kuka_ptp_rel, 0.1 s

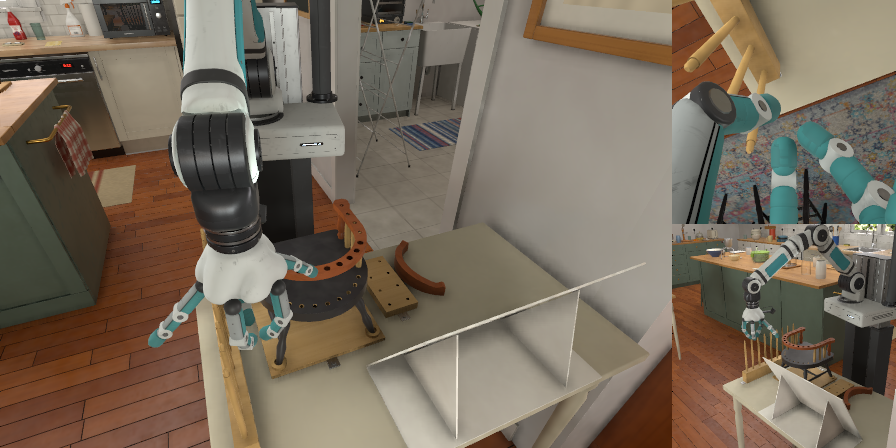R joints 0 37 88 0 55 -24, 659 4 266, 0 0 -100, 91 41 0, 19, tips 0 -18 146, 113 -37 129, 10 14 147, -10 14 146, -113 -36 130. Torso joints 712. Base. Camera 996 66 662, -81 12 -58, 15 99 0

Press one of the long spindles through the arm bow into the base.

PTP_REL {A1 0.79, A2 1.15, A3 -1.96, A4 0.18, A5 0.83, A6 -8.62}
GRIP(18.9)
